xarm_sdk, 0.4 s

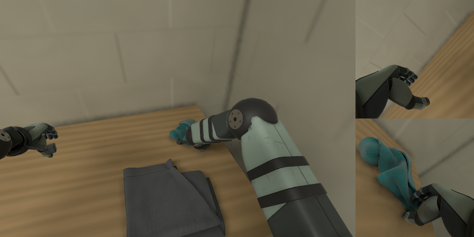R 631 -300 20, 13 -11 -99, 76 -62 17, 32, tips 12 17 105, 18 61 105, 3 61 105, -11 62 102. L 585 233 235, 27 -1 -96, -96 2 -27, 50, tips 12 -8 104, 17 -71 105, 3 -71 105, -10 -72 103. Base. Head -17 37. Camera 138 -25 605, 76 -23 -61, -29 -96 0
right.set_servo_cartesian([630.9, -300.3, 20.1, 170.2, 0.5, 50.8])
right.set_gripper_position(334)
right.move_thumb(12.3, 17.1, 104.5)
right.move_index(17.7, 61.4, 105.4)
right.move_middle(3.0, 61.4, 105.3)
right.move_ring(-10.6, 62.0, 102.4)
left.set_servo_cartesian([585.2, 233.1, 235.0, -164.6, 0.0, -91.2])
left.set_gripper_position(530)
left.move_thumb(12.2, -8.0, 104.5)
left.move_index(17.5, -71.0, 105.4)
left.move_middle(3.5, -70.9, 105.2)
left.move_ring(-10.4, -71.6, 102.5)
base.move(0.0, 0.0, 0.0)
head.move(-17.1, 37.3)

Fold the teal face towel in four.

right.set_servo_cartesian([630.8, -300.5, 13.5, 170.0, 0.5, 50.8])
right.set_gripper_position(341)
right.move_thumb(12.5, 16.7, 104.5)
right.move_index(18.0, 61.9, 105.8)
right.move_middle(3.9, 62.2, 105.1)
right.move_ring(-10.6, 62.2, 102.3)
left.set_servo_cartesian([585.2, 233.3, 235.0, -164.6, 0.0, -91.2])
left.set_gripper_position(528)
left.move_thumb(12.3, -7.7, 104.5)
left.move_middle(3.5, -70.7, 105.2)
left.move_ring(-10.4, -71.7, 102.5)
